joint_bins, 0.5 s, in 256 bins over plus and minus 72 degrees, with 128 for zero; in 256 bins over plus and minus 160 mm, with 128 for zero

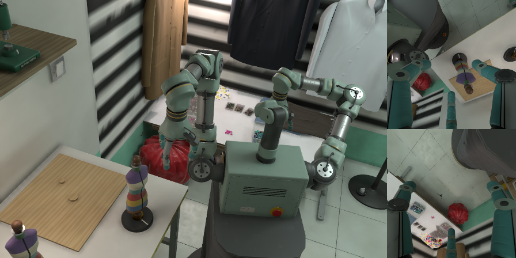R joints 116 29 -86 114 -101 117 138, 380 -95 169, 0 0 -100, 0 100 0, 142, tips 0 -82 147, 71 41 147, -71 41 147. L joints 155 0 19 108 -133 -117 -144, -90 315 379, 0 1 -100, -94 34 0, 89, tips 0 53 147, 45 -26 147, -46 -27 147. Torso joints 172. Base. Camera -988 294 1191, 79 -3 -62, 3 -100 8

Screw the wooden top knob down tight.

done
